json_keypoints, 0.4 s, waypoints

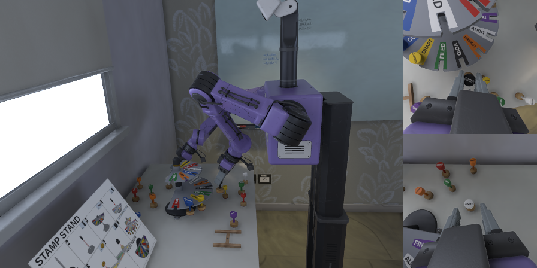R 575 -189 96, 63 18 -76, 28 -96 0, 49. L 330 -39 119, 47 -14 -87, -29 -96 0, 26. Base. Camera 185 1148 730, 17 -94 -31, -99 -15 -7
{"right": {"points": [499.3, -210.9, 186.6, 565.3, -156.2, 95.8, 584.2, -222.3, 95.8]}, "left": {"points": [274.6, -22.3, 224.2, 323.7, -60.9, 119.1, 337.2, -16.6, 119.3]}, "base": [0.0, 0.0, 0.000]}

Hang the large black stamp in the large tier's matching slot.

{"right": {"points": [502.1, -209.1, 182.5, 568.0, -154.4, 91.7, 587.0, -220.5, 91.7]}, "left": {"points": [285.3, -19.8, 223.1, 338.2, -45.9, 118.1, 344.1, -26.7, 118.2]}, "base": [0.1, 0.0, 0.000]}
